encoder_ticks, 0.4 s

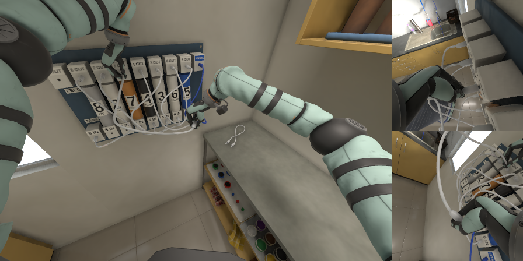R joints 85 34 -56 84 118 -82 12, 474 34 1202, -1 1 -100, 23 97 1, 0, tips 10 37 102, 15 41 103, 5 37 53. L joints 123 43 -119 39 -117 136 -76, 573 313 1358, 47 0 -88, 69 -61 37, 0, tips 10 -35 104, 18 -45 106, 3 -38 104. Torso joints 362. Base. Head 4 38. Camera 81 1 1504, 77 6 -63, 7 -100 0
3012,2434,1416,3002,3394,1111,2188,0,10,37,102,15,41,103,5,37,53,3447,2535,696,2486,717,3598,1187,0,10,-35,104,18,-45,106,3,-38,104,362,0,0,2048,2093,2479

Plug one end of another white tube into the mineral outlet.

3013,2430,1415,2995,3395,1110,2184,0,17,57,91,19,22,92,5,37,53,3400,2464,667,2324,715,3613,1089,0,21,-81,66,13,-6,79,6,-22,93,362,0,0,2048,2093,2480
